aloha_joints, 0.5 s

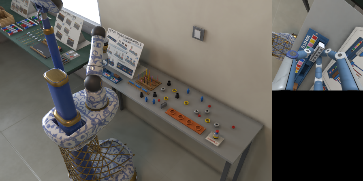R joints -37 49 8 86 6 42 38, 430 403 822, -8 17 -98, 100 1 -8, 16, tips 0 -20 146, 10 10 143, -9 10 143. Torso joints 516. Base. Camera -623 -1099 2099, 52 55 -66, 70 -72 -4
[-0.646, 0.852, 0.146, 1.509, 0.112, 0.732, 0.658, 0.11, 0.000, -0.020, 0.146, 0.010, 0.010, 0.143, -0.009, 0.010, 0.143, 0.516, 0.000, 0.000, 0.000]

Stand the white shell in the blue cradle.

[-0.773, 0.938, 0.049, 1.329, 0.032, 0.932, 0.791, 0.00, 0.000, -0.009, 0.141, 0.005, 0.003, 0.140, -0.005, 0.003, 0.139, 0.516, 0.000, 0.000, 0.000]
